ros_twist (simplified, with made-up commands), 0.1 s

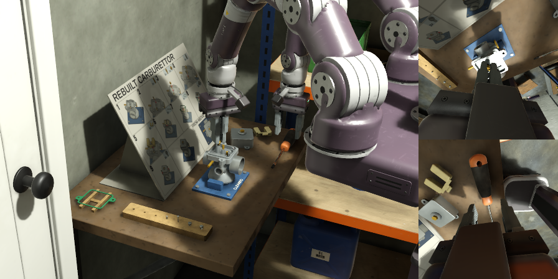R 371 -292 63, -1 1 -100, -99 -15 0, 50. L 449 -33 134, 0 0 -100, -53 -85 0, 8. Base. Camera -231 1104 852, 46 -74 -48, -84 -54 3

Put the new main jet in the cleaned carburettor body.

right_twist: {linear: {x: 0.000, y: 0.000, z: 0.000}, angular: {x: 0.00, y: 0.00, z: 0.00}}
right_gripper: {position: 0.050}
left_twist: {linear: {x: 0.001, y: -0.001, z: 0.000}, angular: {x: 0.06, y: 0.07, z: -2.13}}
left_gripper: {position: 0.006}
cmd_vel: {linear: {x: 0.000, y: 0.000}, angular: {z: 0.00}}
